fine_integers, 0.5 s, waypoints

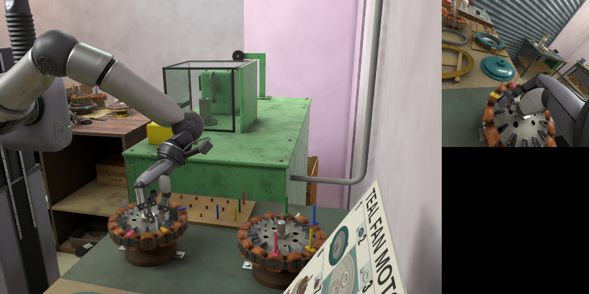R 489 -335 92, 15 -33 -93, -82 -57 8, 0, tips 13 30 104, 13 47 106, 5 37 59, -8 34 52. Base. Camera 712 -982 449, -13 94 -31, 99 13 -3
48940,-33472,9228,25591,-13102,4191,0,1302,3041,10427,1337,4734,10585,509,3670,5913,-838,3379,5241,0,0,0

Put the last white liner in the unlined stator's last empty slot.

49278,-33823,9173,26393,-13377,2066,0,1363,3408,10361,1379,4429,10500,505,3671,5904,-839,3380,5231,1,18,0
